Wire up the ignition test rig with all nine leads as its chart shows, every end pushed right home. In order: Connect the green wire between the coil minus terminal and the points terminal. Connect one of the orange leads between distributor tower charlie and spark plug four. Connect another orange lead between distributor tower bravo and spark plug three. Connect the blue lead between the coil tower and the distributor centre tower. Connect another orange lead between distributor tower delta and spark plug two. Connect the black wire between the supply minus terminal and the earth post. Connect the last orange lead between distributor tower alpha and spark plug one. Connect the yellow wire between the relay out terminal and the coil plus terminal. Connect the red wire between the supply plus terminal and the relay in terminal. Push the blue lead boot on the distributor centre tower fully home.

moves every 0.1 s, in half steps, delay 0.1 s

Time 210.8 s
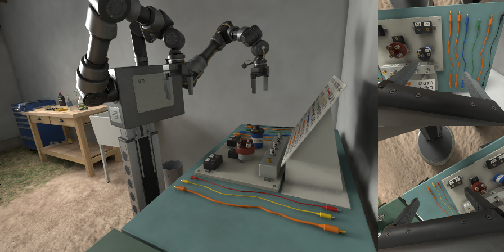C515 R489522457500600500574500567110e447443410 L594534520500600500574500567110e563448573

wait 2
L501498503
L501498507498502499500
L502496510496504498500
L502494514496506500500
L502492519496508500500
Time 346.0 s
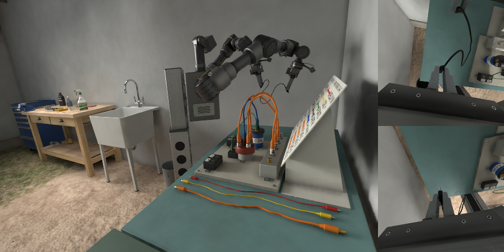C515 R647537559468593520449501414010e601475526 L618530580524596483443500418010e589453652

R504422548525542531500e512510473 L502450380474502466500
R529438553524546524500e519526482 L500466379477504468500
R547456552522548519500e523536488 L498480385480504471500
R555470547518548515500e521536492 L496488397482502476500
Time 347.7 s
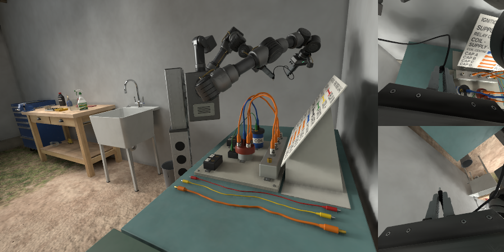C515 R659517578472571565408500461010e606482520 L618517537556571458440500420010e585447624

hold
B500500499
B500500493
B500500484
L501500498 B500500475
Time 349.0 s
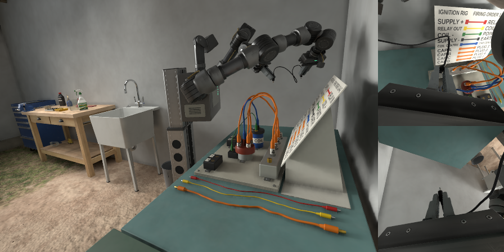C515 R656517531493571570400500490010e589482494 L604517505541571443419500442010e598447600

B500500420
L498498499 B500500418
L498498499 B500500417
B500500416
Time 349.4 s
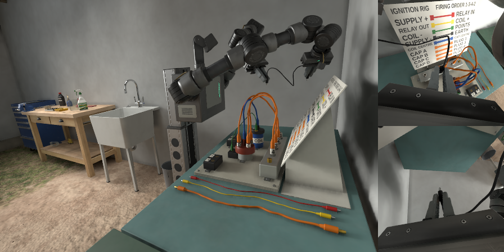C515 R643517496511571570401500515010e570482476 L587517483526571435407500463010e603447577

B500500417
B500500418
B500500420
L499500502 B500500421
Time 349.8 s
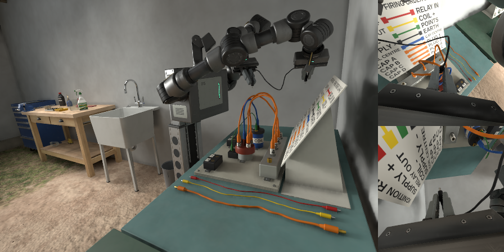C515 R621517465528571565408500539010e546482463 L564517466509571430401500487010e603447553

B500500427
B500500431
B500500437
B500500443
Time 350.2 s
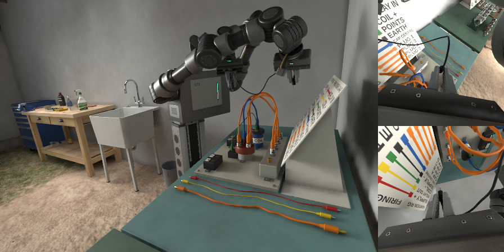C515 R596517442541571558418500558010e522482457 L540517456494571430400500509010e598447532

B500500449
R501500503 L502498501 B500500456
R503500503 B500500463
L502500501 B500500472
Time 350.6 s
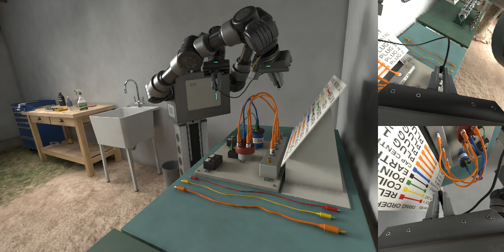C515 R577517430549571551428500569010e505482456 L524517452484571432403500523010e591447518

L504500502 B500500480
B500500488
R504500502500498500500
hold
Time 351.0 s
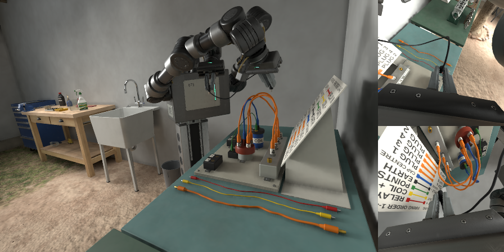C515 R570517427552571548431500573010e498482456 L518517451480571433404500528010e588447513

hold
hold
hold
R496534498 L497540501
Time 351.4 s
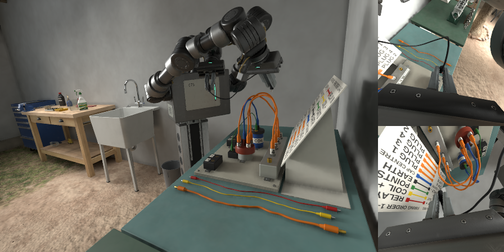C515 R571517427551571549431500572010e498482457 L518517451480571433404500528010e588447513

R495572498 L496582500
R494596495 L495610496
R493598492 L496614494e470548445
R495600498500502500500 L496616498e466554445
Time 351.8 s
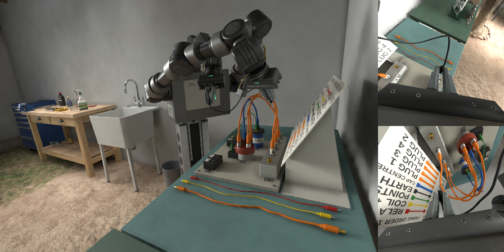C515 R570531427551570549431500572010e496487453 L518533451480571432404500528010e585453505

R497602501 L498618504e463564441
R499604502 L498622504e464574440
R498604499 L500620500498502499500e465580442
R498602499 L500616500e467584447
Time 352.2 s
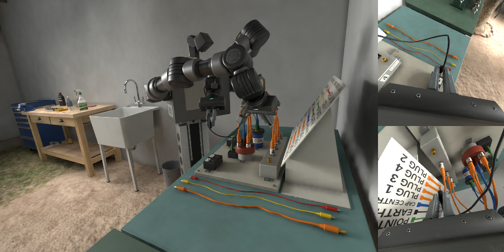C515 R570552427552570548431500573010e493499446 L517558451480571432404500528010e578466493

R500594500 L501610503500500500500e471584454
R500580500 L501594503
R502566501 L499574502e493574468
R500550500 L500554500e505566474
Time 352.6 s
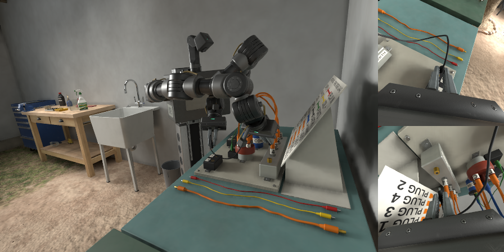C515 R570571426552570549431500573010e491512443 L517579451480571432404500529010e573483484

R500534500 L502536501e508552482
R500520500 L502520501
R499510502 L499510502
R499504502
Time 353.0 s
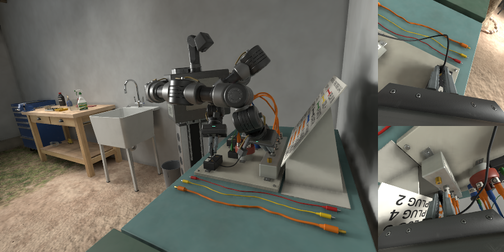C515 R570578426552571548431500573010e491517443 L517586451480571432404500528010e574494480

L499502502
hold
L500500500
hold
hold
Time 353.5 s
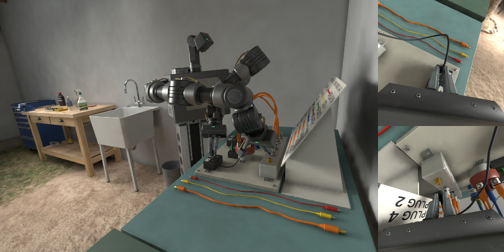C515 R570578426552571548431500573010e491518443 L517587451480571432404500529010e573494479

hold
hold
hold
R498500499 L498500499
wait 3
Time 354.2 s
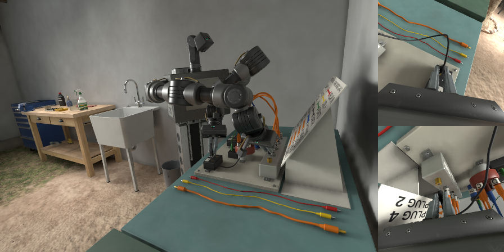C515 R569578426552571548431500573010e491517443 L517587451480571432404500528010e573494479

R500510500 L499508502
R500518500 L499518502
R502522501 L500522500e503528493
R501518498 L501520498e510532492
R500516500501500503500 L502514501e512532492
